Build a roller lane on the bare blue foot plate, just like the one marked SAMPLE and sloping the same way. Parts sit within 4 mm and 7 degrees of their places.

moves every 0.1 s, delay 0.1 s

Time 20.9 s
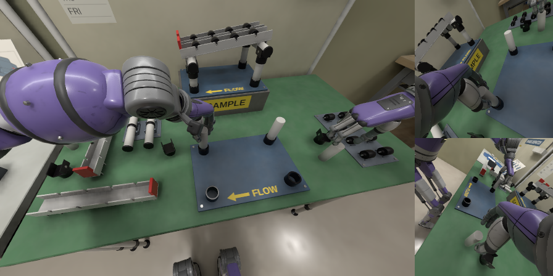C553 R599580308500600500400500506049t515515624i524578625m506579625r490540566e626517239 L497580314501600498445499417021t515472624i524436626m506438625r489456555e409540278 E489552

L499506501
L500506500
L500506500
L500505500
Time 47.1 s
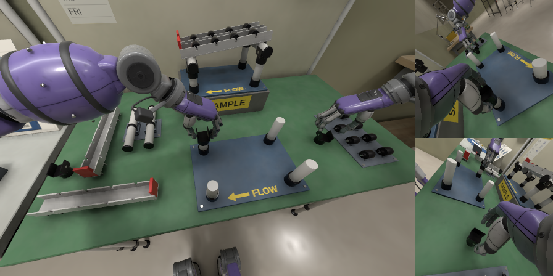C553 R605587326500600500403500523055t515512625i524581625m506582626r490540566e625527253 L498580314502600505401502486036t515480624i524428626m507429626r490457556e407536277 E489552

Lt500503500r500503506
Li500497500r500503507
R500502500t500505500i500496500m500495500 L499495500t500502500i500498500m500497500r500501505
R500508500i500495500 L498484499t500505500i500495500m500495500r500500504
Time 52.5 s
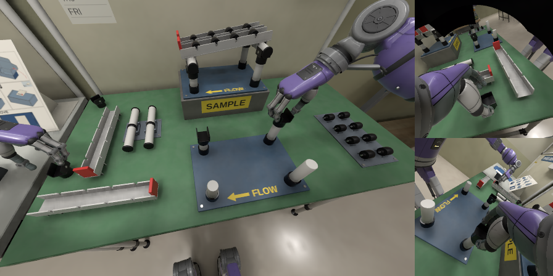C553 R556571324500600501402500480031t515523624i523569625m506569625r490543556e617538272 L389587295508597475405500469055t515488624i524418626m507419626r490460566e379536233 E489552

R500504500
hold
hold
R500500500t501510498i500495499m500495499
Rt500502500i500499500m500499500
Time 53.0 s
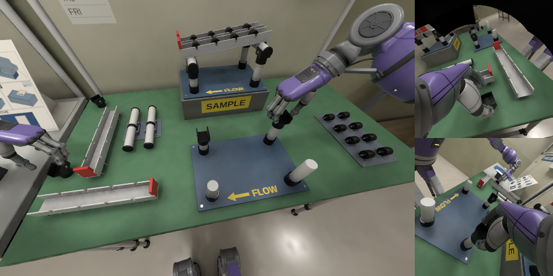C553 R556573324500600501402500480031t515523624i523569625m506569625r490543556e617538272 L389587295508597475405500469055t515488624i524418626m507419626r490460566e379536233 E489552

Rt500499500i500501500m500501500
Rt500499500i500502500m500501500
Rt500499500i500502500m500502500
Rt500498500i500503500m500503500
Rt500495500i500505500m500506500r500499503
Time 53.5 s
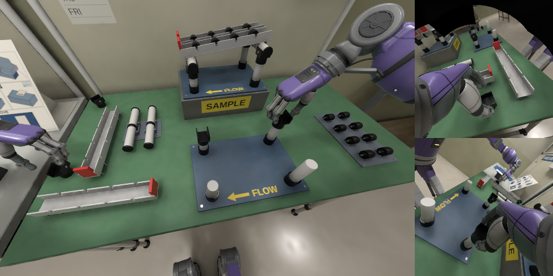C553 R556573324500600501402500480036t515520624i524571625m507571625r490543556e617538272 L389587295508597475405500469055t515488624i524418626m507419626r490460566e379536233 E489552

Rt500496500i500505500r500499505
Rt500498500r500499505
R501494500r500499506 L500503500t500494500i500505500m499506499
R502482499r500499505 L500509500
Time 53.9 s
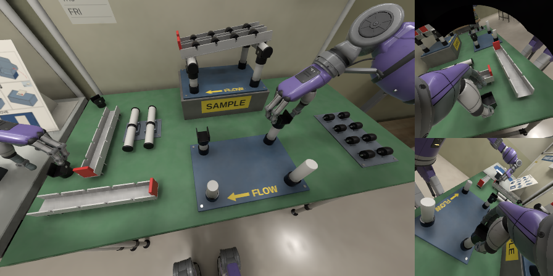C553 R556572324500600501402500480045t515516624i524577626m507576625r490542561e617538272 L389587295508597475405500469054t515488624i524418626m507419626r490460566e379536233 E489552

R507474496500504500500r500499504 L500514500t500494500i500505500m500506500
R516473491499510500500 L500517500t500496500i500506500m500505500
R523477487500515500500 L501516500t500496500i500506500m500505500
R525484486500516500500 L501512500t500496500i500506500m500505500
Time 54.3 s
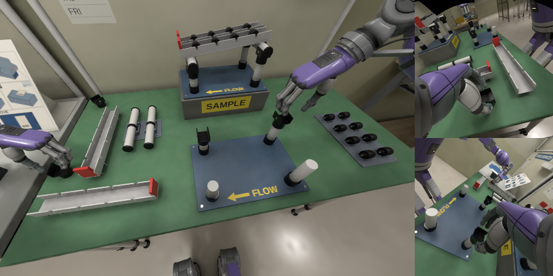C553 R561562322500600501401500490045t515516624i524577626m507577625r490540566e620535269 L390594295508597475405500469039t515481624i524426626m506427625r490460566e379538233 E489552

R525490486499516500500 L500507499t500496500i500506500m500505500
R524492487499516500500 L499504500t500496500i500506500m500505500
R521494488500514500500 Lt500496499i500502499m500501499
R515496492500509500500 Lt500489497i499504498m500504498r500499498
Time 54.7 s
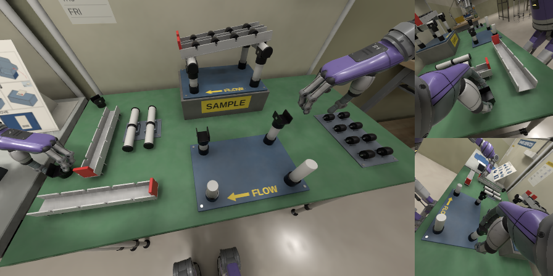C553 R572557316500600501401500514045t515516624i524577626m507577625r490540566e625525253 L389596295508597475405500469033t515479625i524431626m506431626r490460566e379539234 E489552

R508498496500505500500 Lt501483496i499507498m500506497r500500497
Lt501483496i499508498m500508497r500500497
R501500500 Li499509498r500500497
Lt501483496r500500497
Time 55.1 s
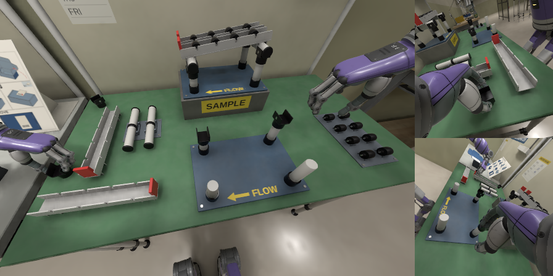C553 R575557314500600501402500521045t515516624i524577626m507577625r490540566e626520246 L389596295508597475405500469031t515477624i524431625m507431625r490460562e379539234 E489552

Lr500500497
R503499498500502500500 L501493500r500499497
R509497495500506500500e501495486 L502480499
R517494491500511500500e501491476 L508466498500501500500
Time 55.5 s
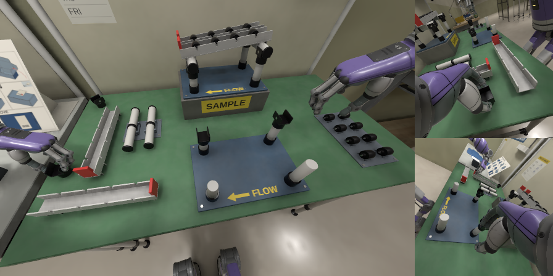C553 R576556314500600501403500523045t515516624i524577626m507577625r490540566e626520245 L390594295508597475405500469031t515477624i524431625m507431625r490459558e379539233 E489552

R522493487500514500500 L517456497t502483496m499508498r500499498
R525492486500516500500 L528455496500501500500
R526493486500516500500 L539466495500501500500e498489490
R527493486499517500500 L548477493e498491492
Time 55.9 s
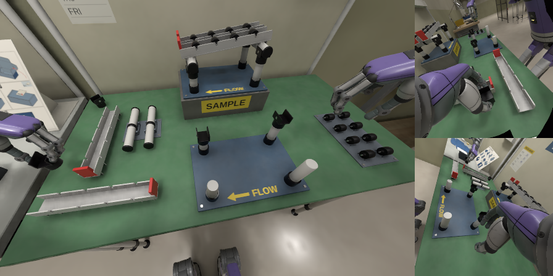C553 R585553308500600501410500543045t515516624i524577626m507577625r490540566e626515232 L399577293507597475404500471031t515477624i524431625m506431625r490458556e378534230 E489552

R526493486499517500500 L552488492500502499500e499496495
R525493486500516500500 L554495492
R525492486500516500500 L555497492500502499500
R526493486500517500500 L556498492
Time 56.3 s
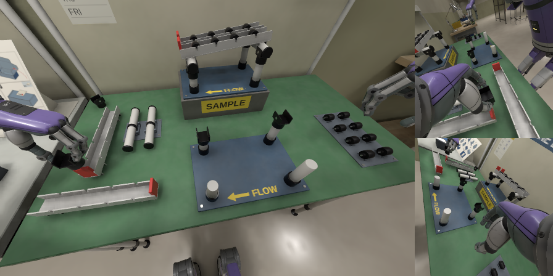C553 R597550302500600500423500564045t515516624i524577626m507577625r490540566e623509218 L421572290506597476404499473031t515477624i524431625m506431625r490458556e377532228 E489552

R526493486500517500500 L557498492499502499500
R526493485500516500500 L557498492500502499500e504499519
R525494486500516500500 L557498492500502499500e505498522
R521496489500513500500 L555497492e508500527
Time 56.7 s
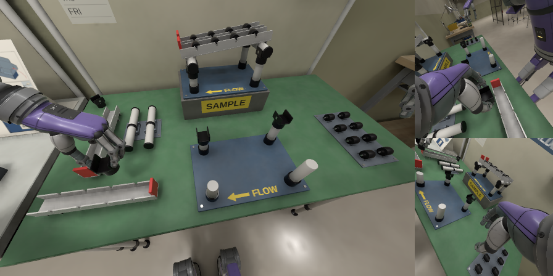C553 R608547296500600500441500581045t515516624i524577626m507577625r490540566e619506207 L445571286505597475403499476031t515477624i524431625m506431625r490458556e379532233 E489552

R515499492500510500500 L556497492500502499500e510501531
R508501496500506500500 L556497492e513500535
R504500498 L556497492500502499500e516499538
L556498492e521498541
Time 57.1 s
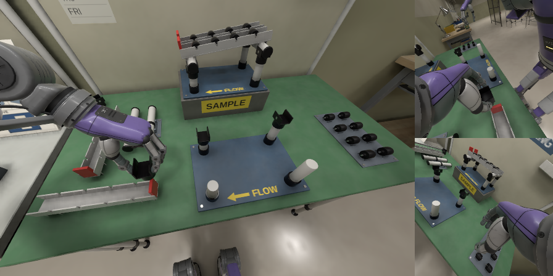C553 R613546293500600500452500588045t515516624i524577626m507577625r490540566e616504201 L469569282505597474402499479031t515477624i524431625m506431625r490458556e383532247 E489552

L556497492500502499500
L556498492
L553500493501501500500
L544504494501501499500e530496532
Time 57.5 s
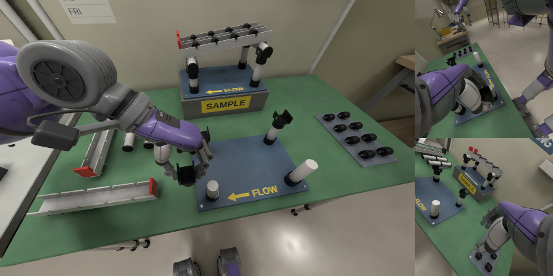C553 R613547293500600500452500588045t515516624i524577626m507577625r490540566e615505201 L493569279504597474402499481031t515477624i524431625m506431625r490458556e394531265 E489552

L529509496500501499500
R499500500 L513509499
L504506500
hold
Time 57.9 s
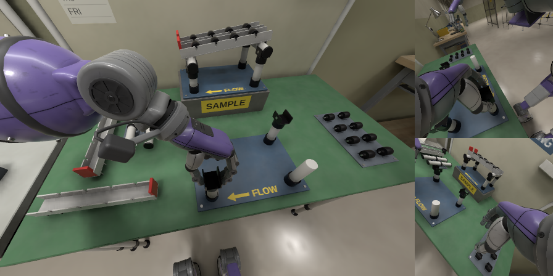C553 R613547293500600500452500588045t515516624i524577626m507577625r490540566e615504201 L504572277504597474402499483031t515477624i524431625m506431625r490458556e404530275 E489552

hold
L500499501
L501500501
L501503501501500500500
L501505500502501500500
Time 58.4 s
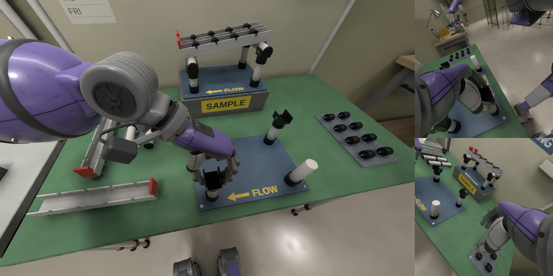C553 R613547293500600500452500588045t515516624i524577626m507577625r490540566e615505201 L504572277504597475402500482031t515477624i524431625m506431625r490458556e405531276 E489552

L501505500
L501505500
L500505500
L500505500
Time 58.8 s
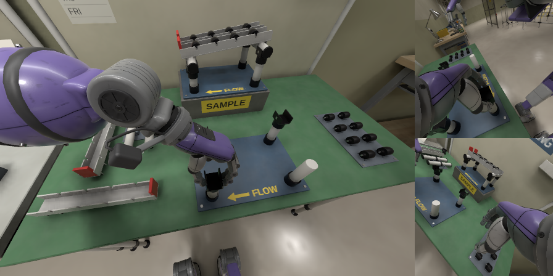C553 R613547293500600500452500588045t515516624i524577626m507577625r490540566e615505201 L504574278504597476401500483031t515477624i524431625m506431625r490458556e405532276 E489552

L500505500
L500505500
L500505500
L500505500
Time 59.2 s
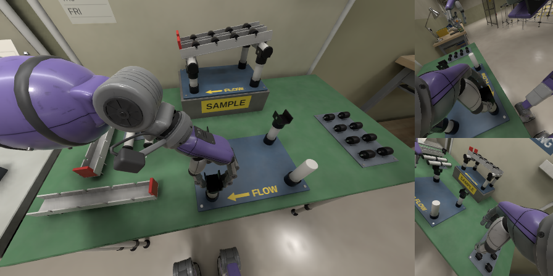C553 R613547293500600500452500588045t515516624i524577626m507577625r490540566e615505201 L504577277504597476401500483031t515477624i524431625m506431625r490458556e405533276 E489552

L500505500
L500505500
L500505500
L500504500
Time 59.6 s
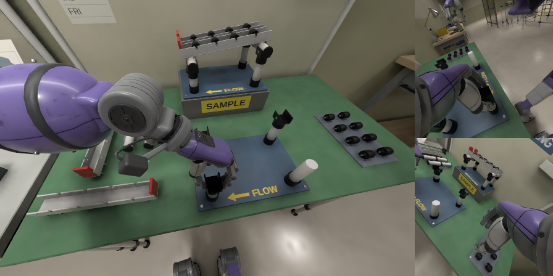C553 R613547293500600500452500588045t515516624i524577626m507577625r490540566e615505201 L504579277504597476401500483031t515477624i524431625m506431625r490458556e405535276 E489552

hold
L500501500
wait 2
L500500500t501491498i499505499m500504498
Lt500499500i500501500m500501500
Lt500501500i500499500m500499500
Lt500501500i500498500m500498500
L500500500t500501500i500498500m500498500
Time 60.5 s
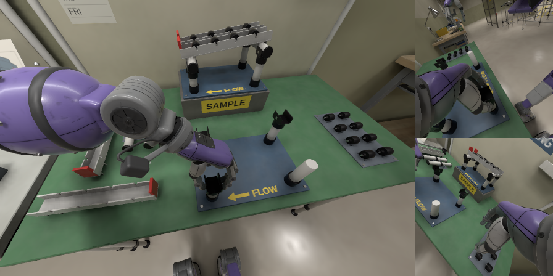C553 R613547293500600500452500588045t515516624i524577626m507577625r490540566e615505201 L505580277504597476401500483034t515479624i524430625m506430625r490458556e405535276 E489552

Lt500502500i500497500m500497500
Lt500505500i500495500m500494500r500501503
Lt500504500m500495500r500501505
Lt500502500i500497500r500502506
Lr500501506
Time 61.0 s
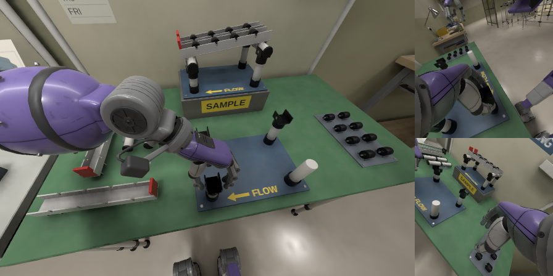C553 R613547293500600500452500588045t515516624i524577626m507577625r490540566e615505201 L505580277504597476401500483044t515483624i524425625m506424625r490459559e405535276 E489552

Rt500496501i499506501m499494497
Rt500486501i496516501m498481485 Lr500500503
Rt500478500i495522500m499471467
Rt500478498i494518498m501477460
